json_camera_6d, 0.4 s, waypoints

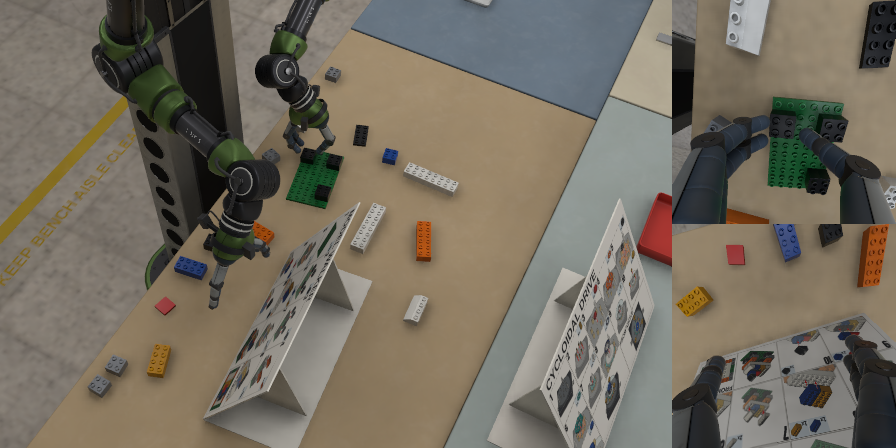R -190 99 1613, -2 58 82, 57 -67 48, 126, tips 0 -75 146, 12 74 147, -12 74 147. L -63 -181 1949, -2 58 82, 96 24 -14, 32, tips 0 25 146, 12 -24 147, -12 -24 147. Base. Camera 1536, 2 -58 -82
{"right": {"position": [-0.190, 0.099, 1.613], "rotation": [-0.822, -0.474, 0.315, 0.569, -0.666, 0.483], "gripper": 0.126, "thumb": [0.000, -0.075, 0.146], "index": [0.012, 0.074, 0.147], "middle": [-0.012, 0.074, 0.147]}, "left": {"position": [-0.063, -0.181, 1.949], "rotation": [0.274, -0.783, 0.559, 0.961, 0.236, -0.142], "gripper": 0.032, "thumb": [0.000, 0.025, 0.146], "index": [0.012, -0.024, 0.147], "middle": [-0.012, -0.024, 0.147]}, "base": [0.000, 0.000, 0.000]}

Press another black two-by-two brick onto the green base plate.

{"right": {"position": [-0.190, 0.099, 1.613], "rotation": [-0.822, -0.474, 0.315, 0.569, -0.666, 0.483], "gripper": 0.126, "thumb": [0.000, -0.075, 0.146], "index": [0.012, 0.074, 0.147], "middle": [-0.012, 0.074, 0.147]}, "left": {"position": [-0.064, -0.171, 1.963], "rotation": [0.274, -0.783, 0.559, 0.961, 0.234, -0.144], "gripper": 0.005, "thumb": [0.000, 0.016, 0.146], "index": [0.012, -0.014, 0.147], "middle": [-0.012, -0.016, 0.147]}, "base": [0.000, 0.000, 0.000]}
